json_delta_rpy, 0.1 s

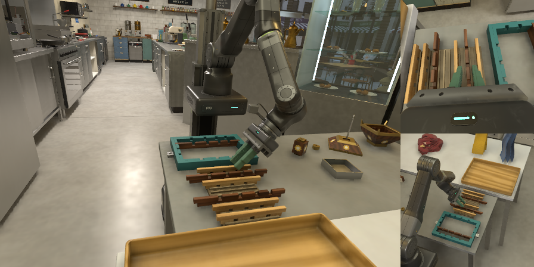R 622 -108 46, 0 -66 -75, -100 0 0, 23. Base. Camera 1187 -381 396, -89 24 -39, 24 97 6

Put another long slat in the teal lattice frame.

{"arm": {"position": {"x": -0.3, "y": -0.1, "z": -6.3}}}
